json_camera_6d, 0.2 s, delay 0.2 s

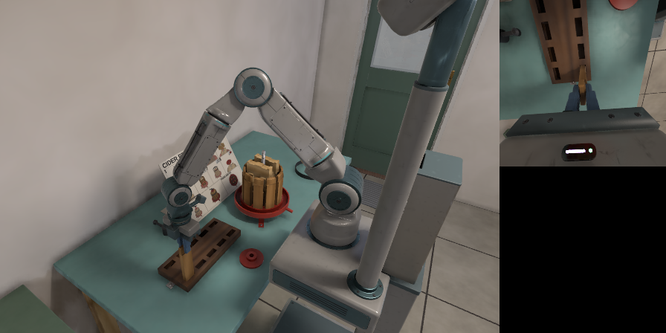R -208 259 959, -1 85 53, 84 30 -46, 11. Base. Camera 894, 1 -85 -53
{"arm": {"position": [-0.208, 0.259, 0.959], "rotation": [0.546, -0.438, 0.714, 0.838, 0.296, -0.459], "gripper": 0.011}, "base": [0.000, 0.000, 0.000]}

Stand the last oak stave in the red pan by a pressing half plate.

{"arm": {"position": [-0.209, 0.223, 0.948], "rotation": [0.542, -0.438, 0.717, 0.840, 0.296, -0.455], "gripper": 0.000}, "base": [0.000, 0.000, 0.000]}
